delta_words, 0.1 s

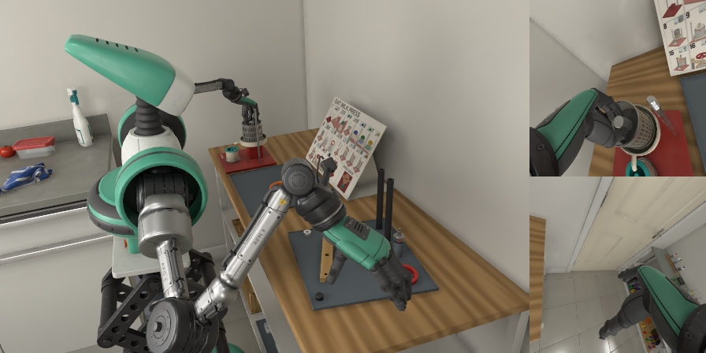R 126 490 558, -1 100 0, 92 1 -40, 96, tips 15 -12 123, 21 106 124, 4 106 125, -13 107 122, -28 104 102. L -113 638 1835, 2 100 -1, -70 0 -71, 21, tips 15 -28 124, 21 -65 125, 4 -64 125, -13 -58 122, -28 -61 109. Base. Camera 816, -4 44 90, 100 8 0

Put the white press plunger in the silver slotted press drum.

R right 0 L up 11 open 7t500504500i500495500m500494500r500490500l500491500 B500500500
